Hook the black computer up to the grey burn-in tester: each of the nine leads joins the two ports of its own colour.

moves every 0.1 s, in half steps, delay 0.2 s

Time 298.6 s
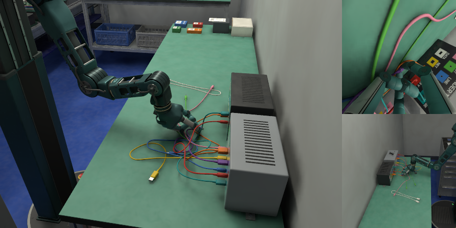C534 R519656458574565519563424517025t500530607i515509656m487508656e429617478

Ri501500497m502499496
Ri487492493m512493493
Ri486492493
Ri487492494m511494494
Ri488493494
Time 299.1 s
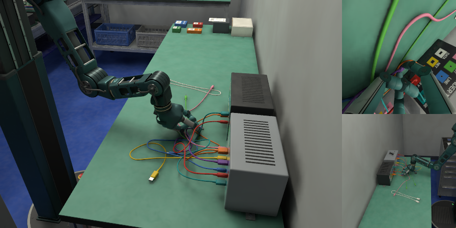C534 R519656458574565519563424517024t500529607i515509656m487507654e429617478

hold
hold
hold
hold
hold
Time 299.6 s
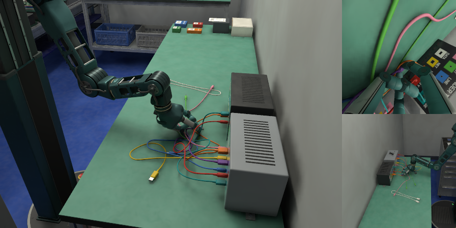C534 R519656458574565519563424517024t500529607i515509656m487507654e429617478

Ri488493493m513492491
Ri485491491m516491490
hold
Ri484491491
hold
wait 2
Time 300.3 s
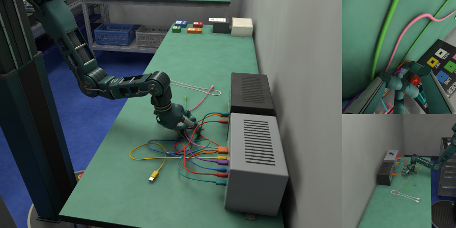C534 R519656458574565519563424517024t500529607i515509655m488507653e429617478

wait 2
R497478501
R494452501
R496426502498502492500
R501410506498506485500
R522414518497526482500
